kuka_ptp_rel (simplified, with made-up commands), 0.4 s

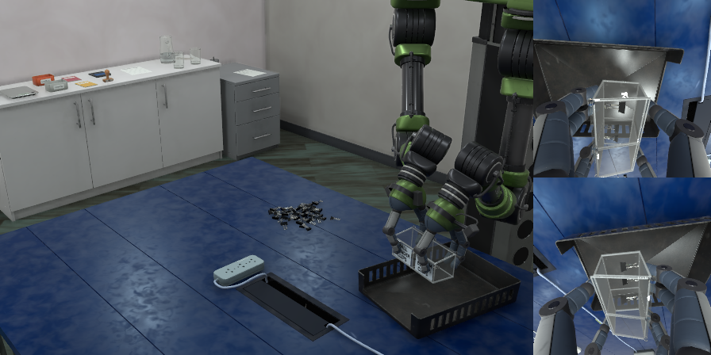R joints -58 29 89 -28 -86 -125, 439 281 118, 1 20 -98, -100 -1 -2, 52, tips 0 -34 145, 12 35 147, -12 35 147. L joints 30 0 131 20 -93 159, 438 381 119, 4 -1 -100, 100 1 4, 52, tips 0 32 145, 12 -37 146, -12 -36 147. Torso joints 445. Camera 1260 1281 817, -38 -84 -39, -91 42 -2

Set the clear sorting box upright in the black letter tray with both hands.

R: PTP_REL {A1 -0.84, A2 -2.63, A3 -5.27, A4 -0.20, A5 6.90, A6 3.68}
R: GRIP(37.5)
L: PTP_REL {A1 1.71, A2 -5.67, A3 -4.71, A4 1.00, A5 9.58, A6 -4.69}
L: GRIP(37.5)
